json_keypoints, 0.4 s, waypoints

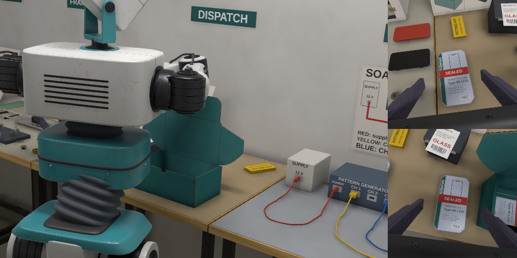R 404 84 920, 39 -11 -91, -28 -96 0, 128. L 494 354 916, 54 -19 -82, -33 -94 0, 126. Base. Camera -1219 -579 1495, 93 23 -28, 25 -97 5
{"right": {"points": [356.3, 97.1, 1029.1, 424.1, 154.9, 919.8, 383.0, 12.7, 919.5]}, "left": {"points": [429.6, 377.1, 1014.4, 470.5, 285.6, 916.2, 518.3, 423.2, 915.9]}, "base": [0.0, 0.0, 0.000]}

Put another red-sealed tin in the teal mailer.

{"right": {"points": [380.4, 89.1, 935.3, 448.5, 145.7, 825.6, 405.8, 4.0, 825.8]}, "left": {"points": [429.8, 377.1, 1014.3, 470.6, 285.6, 916.0, 518.4, 423.2, 915.7]}, "base": [-0.1, 0.0, 0.000]}
